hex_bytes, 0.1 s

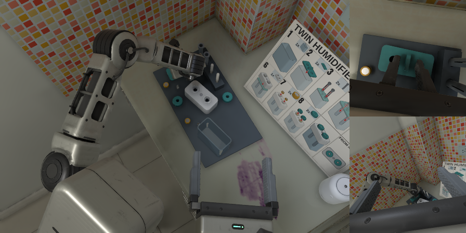R 67 564 120, 5 10 99, 98 17 -7, 110. L -30 1069 571, -19 88 43, 92 1 39, 30. Base. Camera 1108, -5 94 34, 100 5 0

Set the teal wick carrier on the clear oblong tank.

800800800800800800000800800800800800800BA3800800800
